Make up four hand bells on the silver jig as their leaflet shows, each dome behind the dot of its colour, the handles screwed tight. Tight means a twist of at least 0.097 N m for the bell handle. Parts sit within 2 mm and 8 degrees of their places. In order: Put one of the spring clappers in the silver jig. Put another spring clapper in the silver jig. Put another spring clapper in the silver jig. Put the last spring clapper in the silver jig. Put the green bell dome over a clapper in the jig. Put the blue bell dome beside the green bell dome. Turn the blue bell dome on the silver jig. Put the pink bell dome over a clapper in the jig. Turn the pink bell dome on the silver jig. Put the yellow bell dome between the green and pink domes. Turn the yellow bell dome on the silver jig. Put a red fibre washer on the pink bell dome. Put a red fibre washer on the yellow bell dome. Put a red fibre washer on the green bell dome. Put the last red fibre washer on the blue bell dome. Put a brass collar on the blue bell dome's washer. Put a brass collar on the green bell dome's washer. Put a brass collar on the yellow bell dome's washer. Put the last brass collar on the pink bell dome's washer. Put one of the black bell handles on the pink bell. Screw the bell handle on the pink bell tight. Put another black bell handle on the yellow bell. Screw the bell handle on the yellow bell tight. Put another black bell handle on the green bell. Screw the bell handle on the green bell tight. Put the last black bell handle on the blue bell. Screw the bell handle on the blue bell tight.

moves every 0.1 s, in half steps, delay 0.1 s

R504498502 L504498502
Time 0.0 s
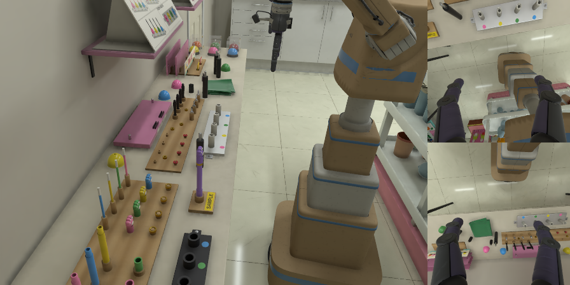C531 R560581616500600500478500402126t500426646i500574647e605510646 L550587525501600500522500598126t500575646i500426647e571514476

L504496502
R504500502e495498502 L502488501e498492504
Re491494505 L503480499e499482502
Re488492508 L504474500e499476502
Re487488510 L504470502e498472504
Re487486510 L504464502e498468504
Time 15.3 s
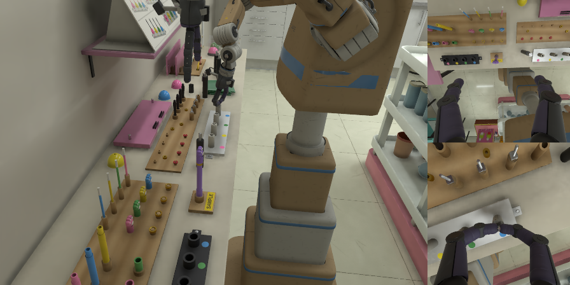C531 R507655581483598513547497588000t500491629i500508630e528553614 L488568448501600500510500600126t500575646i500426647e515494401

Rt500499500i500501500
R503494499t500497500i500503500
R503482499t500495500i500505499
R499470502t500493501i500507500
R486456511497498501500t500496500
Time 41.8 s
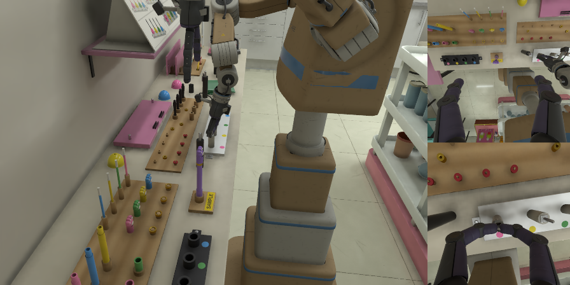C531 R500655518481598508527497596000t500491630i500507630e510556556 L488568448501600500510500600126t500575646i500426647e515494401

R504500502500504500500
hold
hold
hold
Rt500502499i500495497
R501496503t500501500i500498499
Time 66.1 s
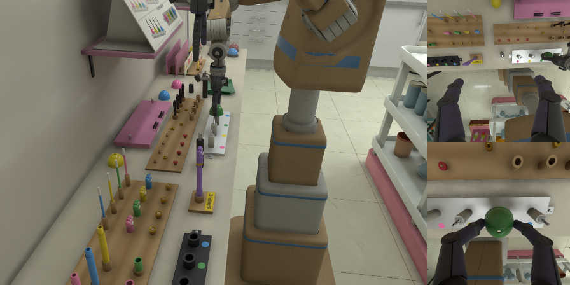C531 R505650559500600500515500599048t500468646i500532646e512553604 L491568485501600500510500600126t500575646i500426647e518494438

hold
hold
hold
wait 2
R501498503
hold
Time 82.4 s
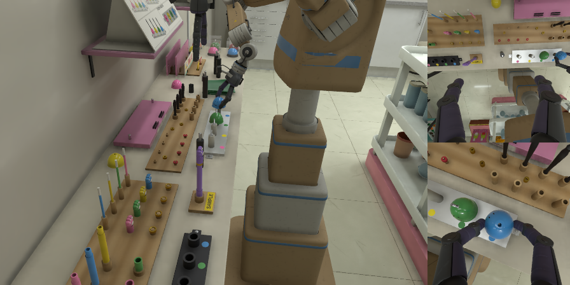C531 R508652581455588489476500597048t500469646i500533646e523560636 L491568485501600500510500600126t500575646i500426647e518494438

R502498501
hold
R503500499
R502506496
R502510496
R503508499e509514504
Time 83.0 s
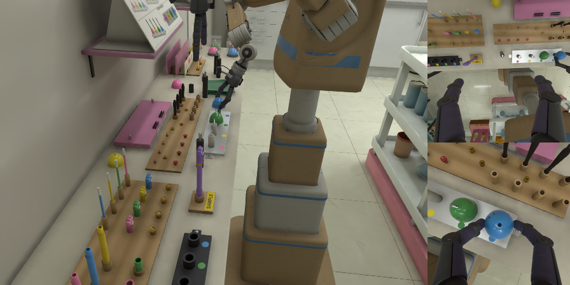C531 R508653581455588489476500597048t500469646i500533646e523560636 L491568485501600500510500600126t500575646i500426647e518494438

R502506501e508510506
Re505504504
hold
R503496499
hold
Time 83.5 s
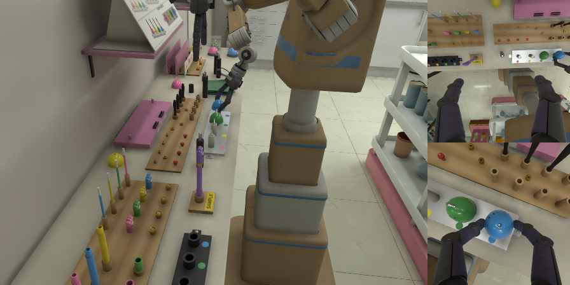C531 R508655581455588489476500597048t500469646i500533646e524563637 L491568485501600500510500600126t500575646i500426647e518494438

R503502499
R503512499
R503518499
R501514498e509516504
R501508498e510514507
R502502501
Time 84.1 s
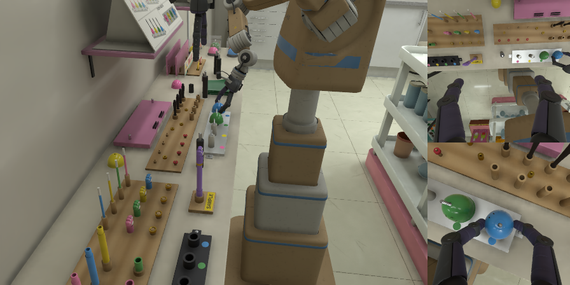C531 R508658581455588489476500597048t500469646i500533646e525565637 L491568485501600500510500600126t500575646i500426647e518494438

hold
hold
Rt500505499i500492499
R502496501t500499500i500499500
Rt500498500i500502500
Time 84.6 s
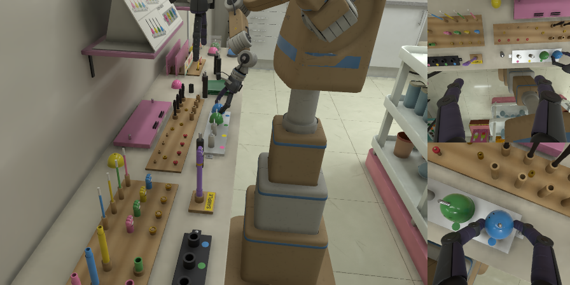C531 R508659581455588489476500597048t500469646i500533646e526566638 L491568485501600500510500600126t500575646i500426647e518494438

R503496499501504498500t500496500i500504500
R503496497501524492500t500493500i500506500
R502496496500546485500i500504500
R500494496500562480500e474520425
R499494497501574478500t500499500e460490412
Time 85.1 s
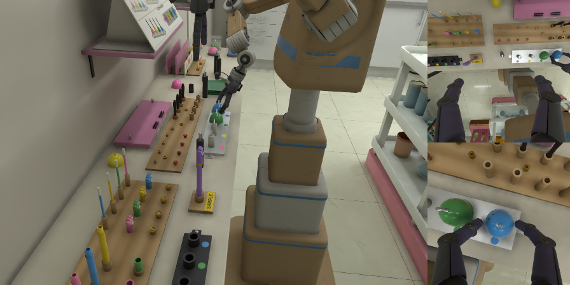C531 R508659580458590494488501599059t500462646i500538647e524569632 L491568485501600500510500600126t500575646i500426647e518494438

R496492498499578478500e455458419
R496492498494578478500e463444440
R499496502489578480500e482464477
R499498502484578482500
R499498502480576485500
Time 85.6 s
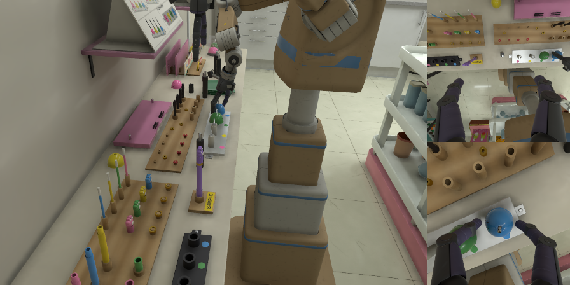C531 R507658580479597512553501584062t500460646i500539647e516562617 L491568484501600500510500600126t500575646i500426647e518494438

R500500504480572485500
R500502504484564486500
R501500503487550490500t500505500i500495500
R499498502492530494500
R502498501496510498500t500505500i500495500
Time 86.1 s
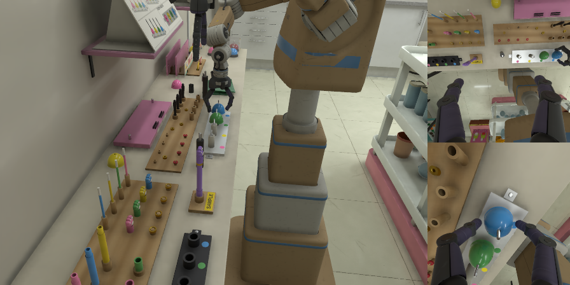C531 R507659581500600502596500529060t500461646i500538647e519564625 L491568485501600500510500600126t500575646i500426647e518494438

Rt500505500i500495500
Rt500505500i500495500
Rt500501500i500499500
Rt500503499i500494499
Rt500507498i500489497
Rt500511498i500484497
Ri500485497
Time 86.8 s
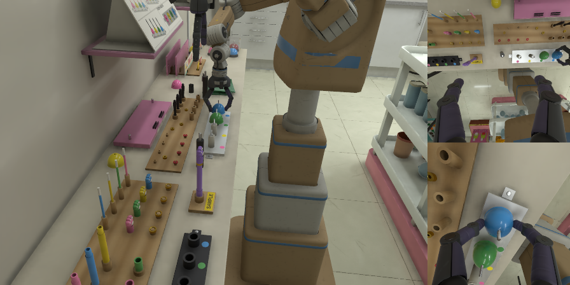C531 R507659581501600500597499524049t500467646i500532646e519564626 L491568485501600500510500600126t500575646i500426647e518494438

Rt500511498i500485497
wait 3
R502498501
hold
hold
R502498501500472500500
R502498501500442500500
R502498501499426502500
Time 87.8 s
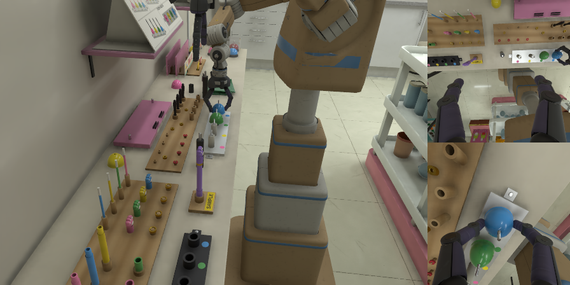C531 R507659581501600500595499532047t500468646i500532646e519564626 L491568485501600500510500600126t500575646i500426647e518494438

R502498501499422502500
R502498501500420500500
R502498501500420500500
R501498503499416502500e491478492
R502500501500418500500
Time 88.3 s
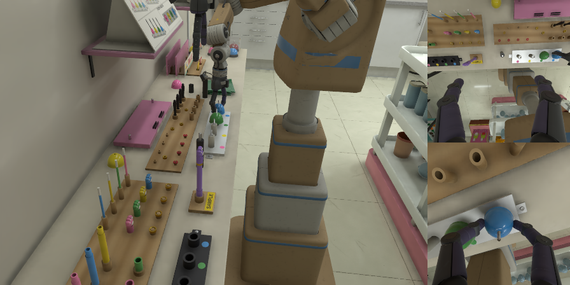C531 R507659581500600500548500588047t500468646i500532646e517560625 L491568485501600500510500600126t500575646i500426647e518494438

R502500501500420500500
R502498501500418500500
R502500501500418500500
R501500503498420499500
R502498501498430499500
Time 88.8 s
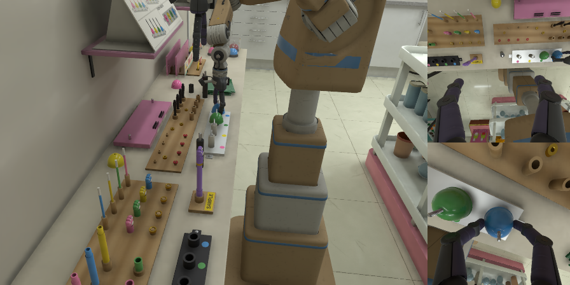C531 R507659581500600500464500593047t500468646i500532646e515555622 L491568485501600500510500600126t500575646i500426647e518494438

R502498501500446500500
R502500501500468500500
hold
hold
R502498501t500508499i500489498
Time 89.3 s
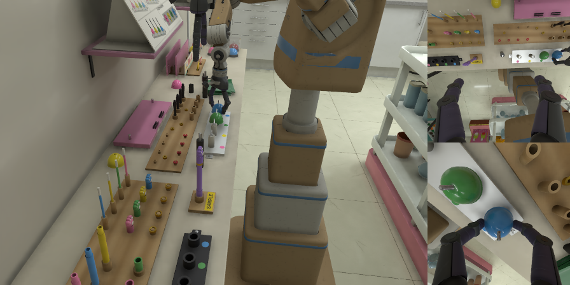C531 R507659581500600500435500576047t500468646i500531646e514552621 L491568485501600500510500600126t500575646i500426647e518494438

Rt500503500i500496500
R502498501t500499500i500501500
R502494501t500497500i500503500
R502484501t500495500i500505500
R501470503t500494500i500506500
R498452510501504503500t500496500
R493440521502510505500t500496500i500506500
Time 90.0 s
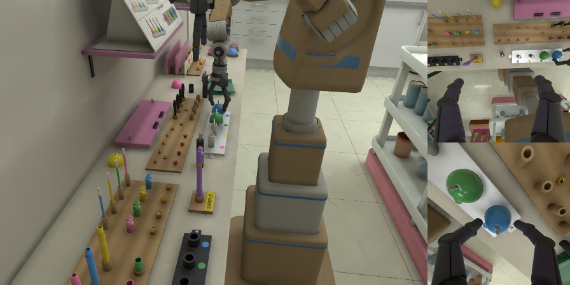C531 R507656581500600500436500577058t500462646i500536647e514550622 L491568485501600500510500600126t500575646i500426647e518494438

R483428538502520510500t500495500i500506500
R473424551503526512500
R469420561505528513500
R468420562504530515500
R469424565504532515500e528442541
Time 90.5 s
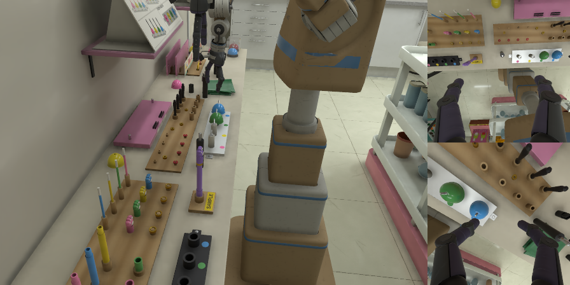C531 R500635594489599504454492588071t500456646i500543647e518536633 L491568485501600500510500600126t500575646i500426647e518494438

R469432571504532515500
R470450583504532515500
R473470591502530516500
R474486598501528518500
R474498598501528518500
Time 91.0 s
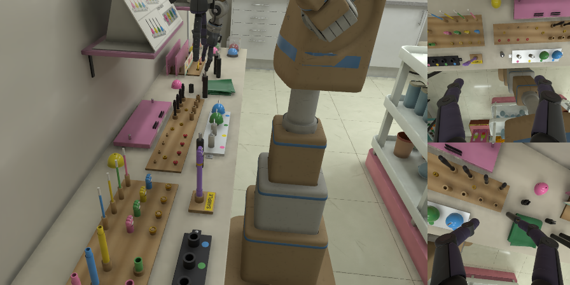C531 R491621617477597510484486598071t500456646i500543647e528526647 L491568485501600500510500600126t500575646i500426647e518494438

R470514594498530519500
R464530587498530519500
R458546575497530521500e521556527
R453560562495528522500e512560516
R452566555496526520500
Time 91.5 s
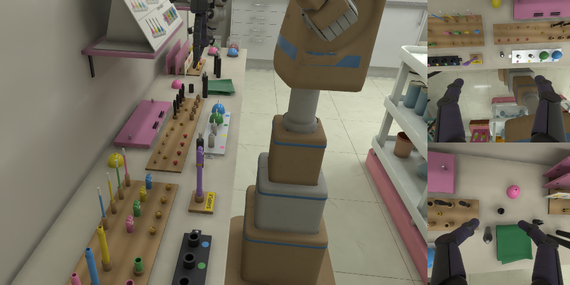C531 R481628639465592516512487599071t500456646i500543647e539534660 L491568485501600500510500600126t500575646i500426647e518494438

R451566553496526520500
R452566549495524522500
R457562544496522520500
R463552539496520518500
R471540527498516514500
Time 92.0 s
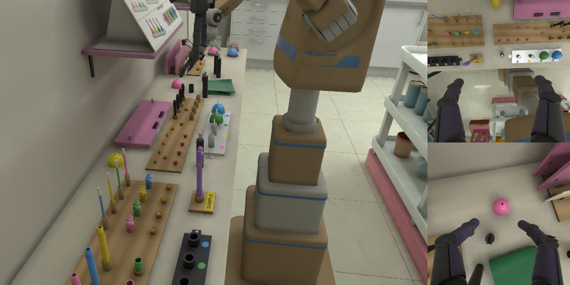C531 R467648656454586522539497592071t500456646i500543647e538549658 L491568485501600500510500600126t500575646i500426647e518494438

R484528512498508510500
R493520501
hold
hold
hold
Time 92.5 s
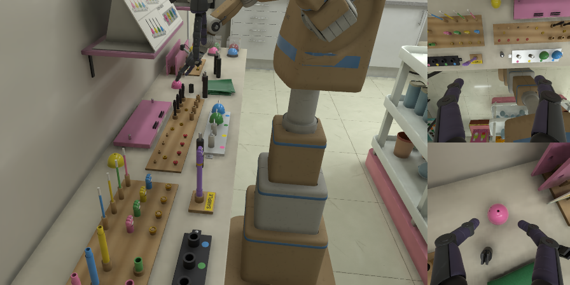C531 R463654659451584524544500590071t500456646i500543647e536555655 L491568485501600500510500600126t500575646i500426647e518494438

hold
hold
hold
R502496495
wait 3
R496506500
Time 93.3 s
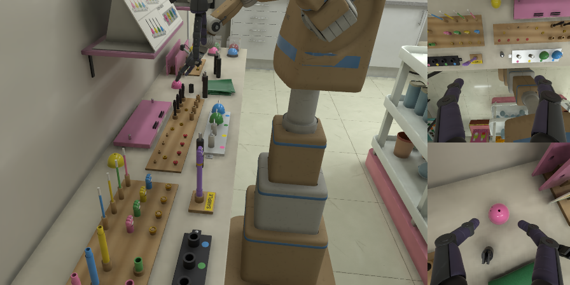C531 R463654659451584524544500590071t500456646i500543647e536555655 L491568485501600500510500600126t500575646i500426647e518494438

R490518502
R485526504
R482530507
R483530508
R484526506
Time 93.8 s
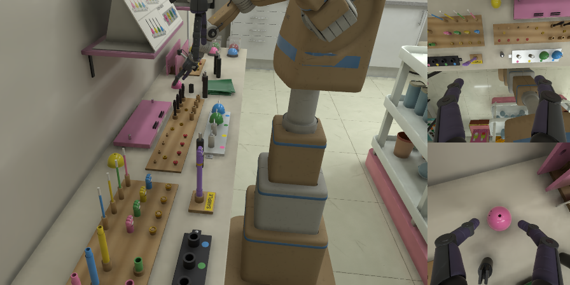C531 R459660660451584524544500590071t500456646i500543647e533561650 L491568485501600500510500600126t500575646i500426647e518494438

R489520504
R495510502t500505500i500495500
R498504499
Rt500505500i500495500
Rt500505500i500495500
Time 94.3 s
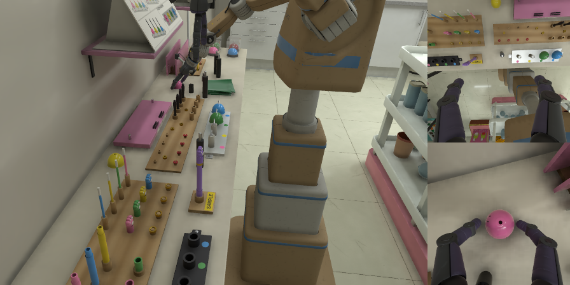C531 R456666661451584523544500590063t500460646i500540647e531567645 L491568485501600500510500600126t500575646i500426647e518494438

Rt500505500i500495500
Rt500505500i500495500
Rt500505500i500495500
R503496499t500505500i500495500
Rt500502500i500499500
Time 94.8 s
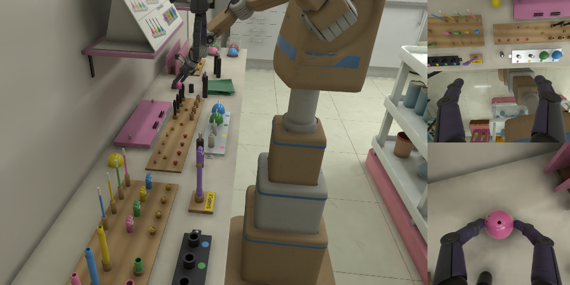C531 R456666661451584524544500590051t500466646i500534647e531567644 L491568485501600500510500600126t500575646i500426647e518494438

Rt500504499i500494499
Rt500508498i500488498
Rt500511497i500484496
hold
R503494499i500483496
R503482499t500511498
R503466499
R503442497
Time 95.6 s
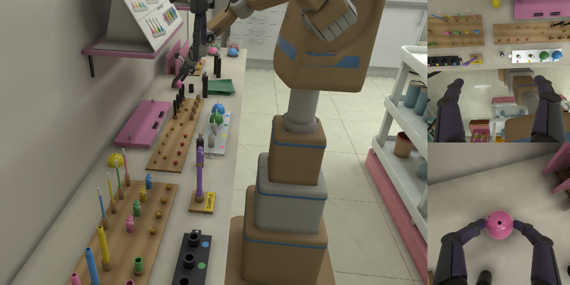C531 R456664662451584524544500590047t500469646i500532646e531566645 L491568485501600500510500600126t500575646i500426647e518494438

R502418496501500498500
R501408498
R503408499
R503422499
R503436499
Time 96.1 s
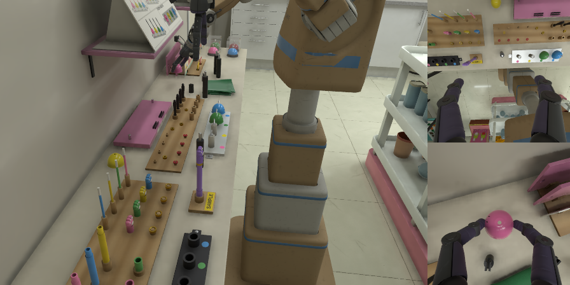C531 R456645662451584524544500590047t500469646i500532646e534551654 L491568485501600500510500600126t500575646i500426647e518494438

R502456496
R502472496
R501486498
hold
R503496499
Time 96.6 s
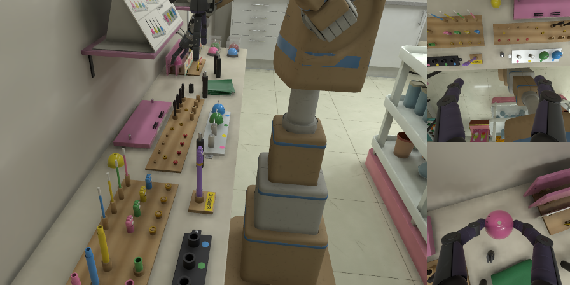C531 R456635662451584524544500590047t500469646i500532646e536545657 L491568485501600500510500600126t500575646i500426647e518494438

hold
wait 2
B499503500
B497510500
B494520500
B491530500
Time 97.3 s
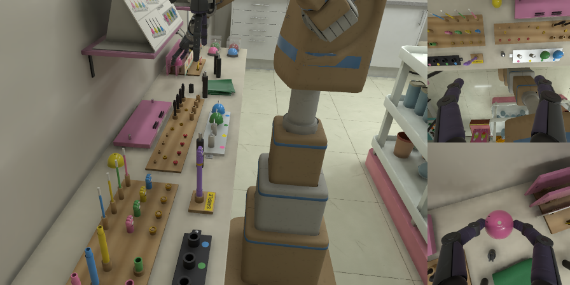C531 R456635660451584524544500590047t500469646i500532646e536545655 L491568484501600500510500600126t500575646i500426647e518494436

B488539500
B485547500
B484552501
B483555501
B482557500
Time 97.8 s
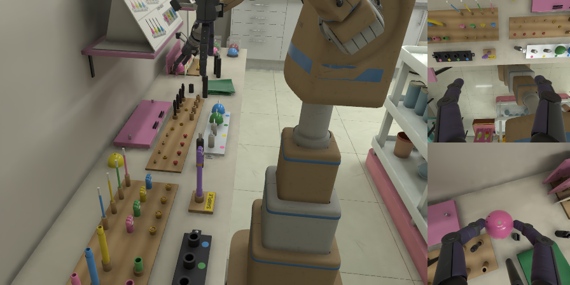C531 R461635633451584524544500590047t500469646i500532646e540545632 L497568456501600500510500600126t500575646i500426647e523495412

B483554500
B484553500
B485548500
B488540501
B490532501
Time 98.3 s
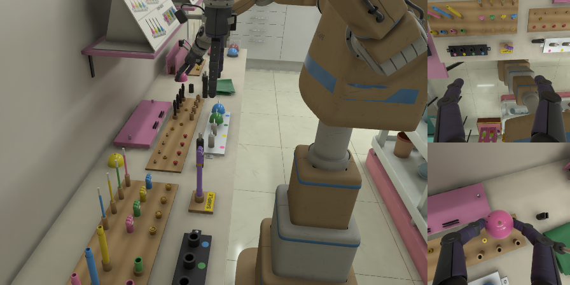C531 R467635606451584524544499590047t500469646i500532646e546545602 L502568429501600500510500600126t500575646i500426647e529494383

B493520500
B497510500
hold
hold
hold
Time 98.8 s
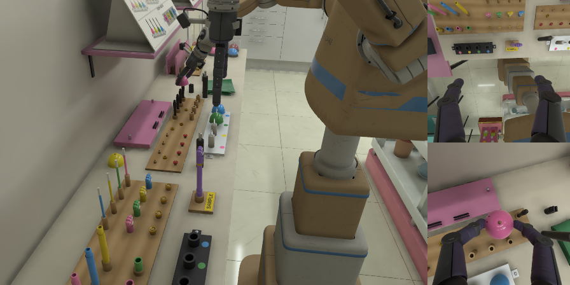C531 R468635596451584524544499590047t500469646i500532646e548545591 L504568420501600500510500600126t500575646i500426647e531494373

hold
hold
hold
hold
hold
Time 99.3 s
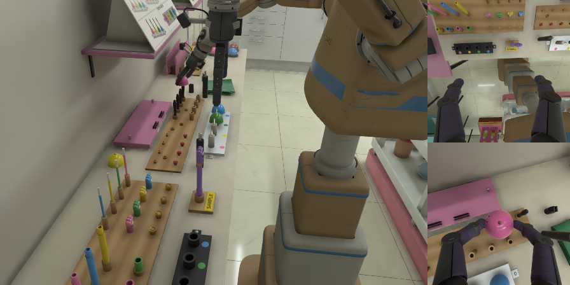C531 R468635596451584524543500590047t500469646i500532646e548545591 L504568420501600500510500600126t500575646i500426647e531494373

hold
R509490484500496500500
R517486466500490500500
R528490440499484502500
R537498416500480500500
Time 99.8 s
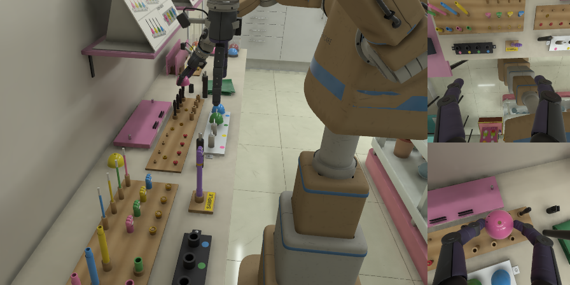C531 R471634591450584521539500592047t500469646i500532646e549544593 L504568420501600500510500600126t500575646i500426647e531494373

R542504405500476500500
R543506401500476500500
R543508401498476499500
R543510401498474499500
R543510403500476500500
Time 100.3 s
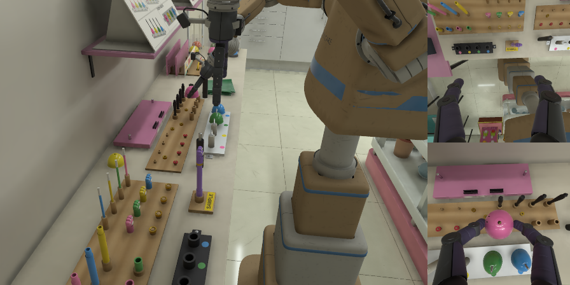C531 R481636568447584511520500598047t500469646i500532646e551544594 L504568420501600500510500600126t500575646i500426647e531494373

R543508401500476500500
R544508399500474500500e470508474
R543508401500474500500e467510466
R543508401500476500500e463514460
R543510403498478499500
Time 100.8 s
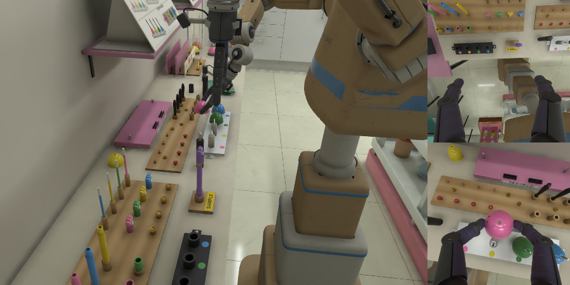C531 R493639538445584497494500600047t500469646i500532646e544547587 L504568420501600500510500600126t500575646i500426647e531494373

R539512412498478499500
R531512429500478500500
R523518453500484500500
R514528473
R507534488
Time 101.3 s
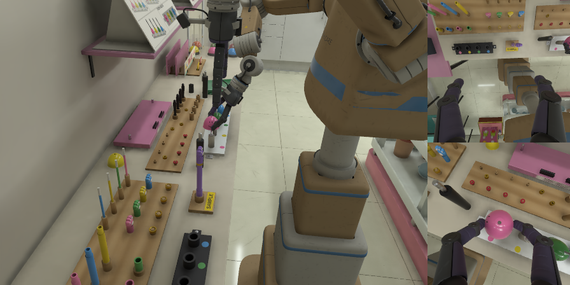C531 R501644519447584487476500597047t500469646i500532646e537553577 L504568419501600500510500600126t500575646i500426647e531494373

R504534495500498500500
R503526499
R502520501
R502510501
hold
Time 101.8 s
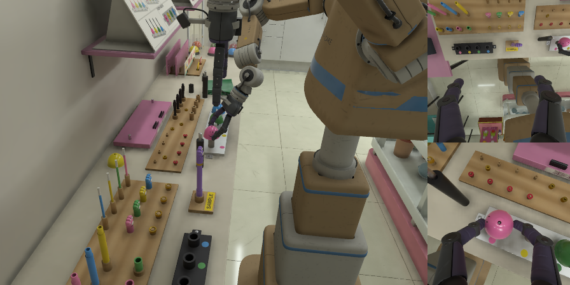C531 R502652518447584487476500597047t500469646i500532646e537559575 L504568420501600500510500600126t500575646i500426647e531494373

hold
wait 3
R504498502
hold
hold
hold
